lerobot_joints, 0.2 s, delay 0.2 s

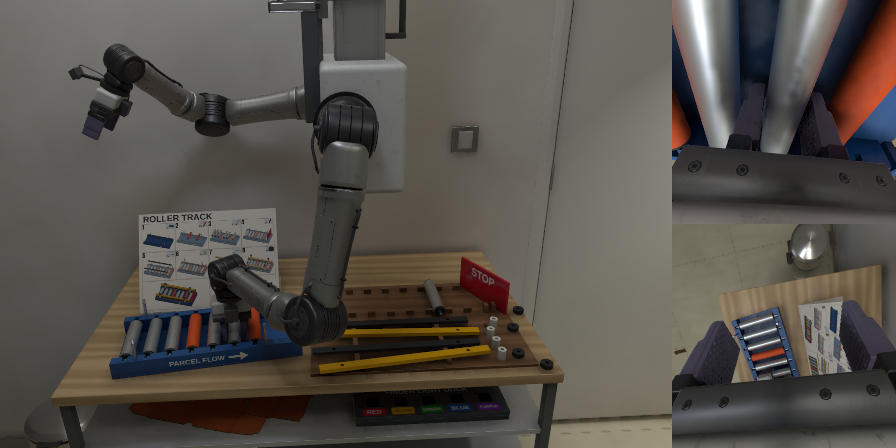R joints 77 18 -52 90 48 -107 52, 635 -90 540, 50 0 -87, 0 -100 0, 94. L joints 9 16 -50 101 17 -94 -32, 330 71 37, -1 1 -100, -99 -14 1, 34. Torso joints 520. Base. Camera 95 1270 810, -2 -93 -37, -100 4 -3
{"right_j1.pos": 77.3, "right_j2.pos": 17.6, "right_j3.pos": -51.8, "right_j4.pos": 89.9, "right_j5.pos": 47.6, "right_j6.pos": -107.1, "right_j7.pos": 51.8, "right_grip.pos": 100, "left_j1.pos": 8.8, "left_j2.pos": 16.2, "left_j3.pos": -49.7, "left_j4.pos": 100.5, "left_j5.pos": 17.2, "left_j6.pos": -94.2, "left_j7.pos": -31.6, "left_grip.pos": 36, "t1.pos": 520.2, "forward.pos": 0.0, "left.pos": 0.0, "turn_left.pos": 0.0}

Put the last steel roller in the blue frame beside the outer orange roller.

{"right_j1.pos": 77.3, "right_j2.pos": 17.6, "right_j3.pos": -51.8, "right_j4.pos": 89.9, "right_j5.pos": 47.6, "right_j6.pos": -107.0, "right_j7.pos": 51.8, "right_grip.pos": 100, "left_j1.pos": 9.0, "left_j2.pos": 16.4, "left_j3.pos": -49.5, "left_j4.pos": 102.1, "left_j5.pos": 17.5, "left_j6.pos": -95.7, "left_j7.pos": -31.4, "left_grip.pos": 43, "t1.pos": 520.2, "forward.pos": -0.1, "left.pos": 0.0, "turn_left.pos": 0.0}
